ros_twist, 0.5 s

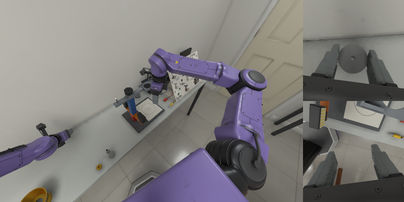R 440 -250 252, 1 0 -100, 66 -75 1, 65. L 598 301 64, 71 0 -71, 0 -100 0, 52. Base. Camera 119 -37 658, 58 -31 -75, -48 -88 0

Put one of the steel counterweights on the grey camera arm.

right_twist: {linear: {x: 0.000, y: 0.000, z: 0.000}, angular: {x: 0.00, y: 0.00, z: 0.00}}
right_gripper: {position: 0.065}
left_twist: {linear: {x: 0.004, y: -0.057, z: 0.055}, angular: {x: -0.03, y: -0.01, z: -0.05}}
left_gripper: {position: 0.041}
cmd_vel: {linear: {x: 0.000, y: 0.000}, angular: {z: 0.000}}
